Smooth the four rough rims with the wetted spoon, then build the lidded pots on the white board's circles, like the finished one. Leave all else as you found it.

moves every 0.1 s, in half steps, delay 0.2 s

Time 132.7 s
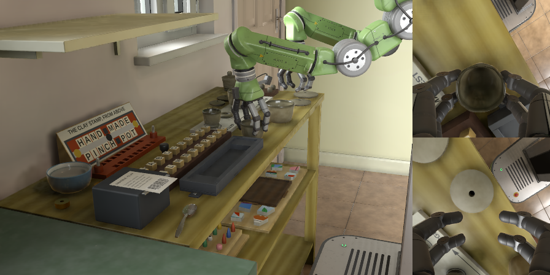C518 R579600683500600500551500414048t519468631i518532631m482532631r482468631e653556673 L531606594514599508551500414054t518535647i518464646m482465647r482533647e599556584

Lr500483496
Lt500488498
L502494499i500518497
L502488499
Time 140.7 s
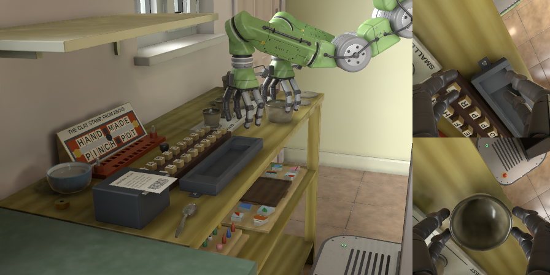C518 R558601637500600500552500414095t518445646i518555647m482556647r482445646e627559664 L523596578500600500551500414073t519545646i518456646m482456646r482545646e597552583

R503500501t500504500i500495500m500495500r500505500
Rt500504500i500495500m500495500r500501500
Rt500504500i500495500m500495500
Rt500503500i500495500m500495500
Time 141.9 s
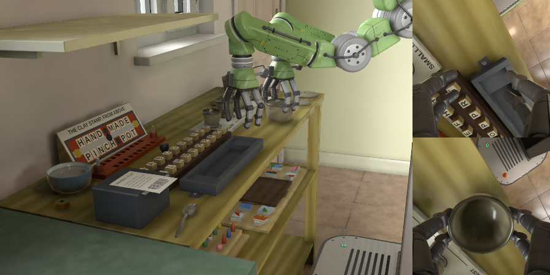C518 R558601637500600500551500414076t519452646i518545646m482546646r482452646e627557665 L523596578500600500551500414073t519545646i518456646m482456646r482545646e597552583

R482450570
R480450584
R479452586
R479454588
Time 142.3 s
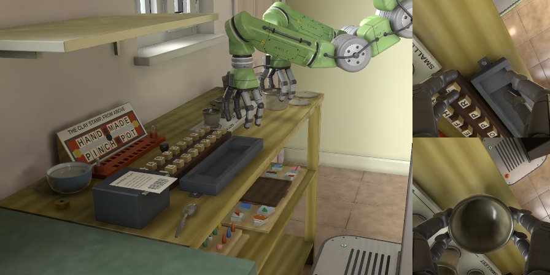C518 R555591648500600500551500414076t519452646i518545646m482546647r482452646e626551668 L523596578500600500551500414073t519545646i518456646m482456646r482545646e597552583

R477454589
R478460591
R476466591
R476478591
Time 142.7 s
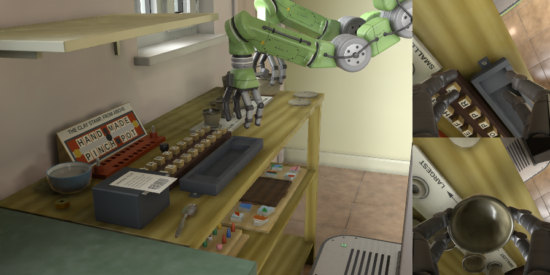C518 R551583664500600499551499414076t519452646i518545646m482546647r482452646e624545671 L523596578500600500551500414073t519545646i518456646m482456646r482545646e597552583

R477488589
R484500570
R491506545
R496506522
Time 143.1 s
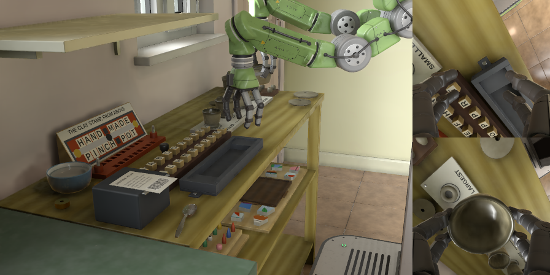C518 R545579685500600499552499414076t519452646i518545646m482546647r482452646e617540678 L523596578500600500551500414073t519545646i518456646m482456646r482545646e597552583

hold
hold
hold
R499508511
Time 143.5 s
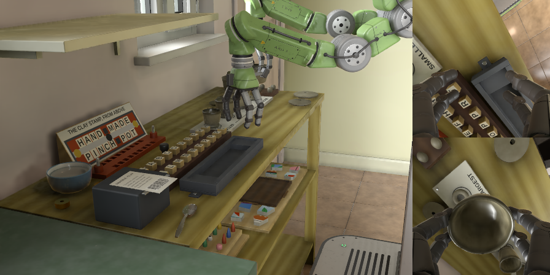C518 R544580690500600500551500414076t519452646i518545646m482546647r482452646e617541678 L523596578500600500551500414073t519545646i518456646m482456646r482545646e597552583

R496522526
R490536543
R487544552
R487546552
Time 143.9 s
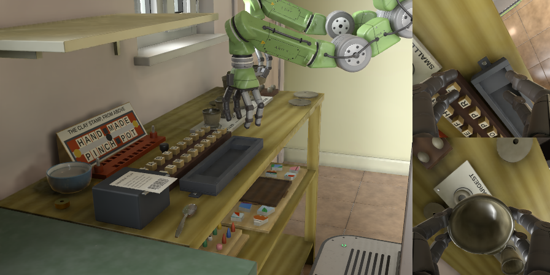C518 R543583693500600500552500414076t519452646i518545646m482546647r482452646e615544680 L523596578500600500551500414073t519545646i518456646m482456646r482545646e597552583

R491542545
R496532528
R500524513
R501518504
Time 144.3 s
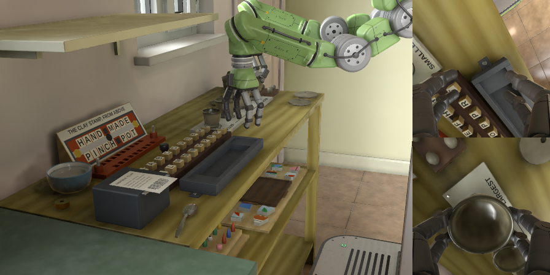C518 R540593703501600500551499414076t519452646i518545646m482546647r482452646e613548683 L523596578500600500551500414073t519545646i518456646m482456646r482545646e597552583

R502512499
R502504499
hold
hold
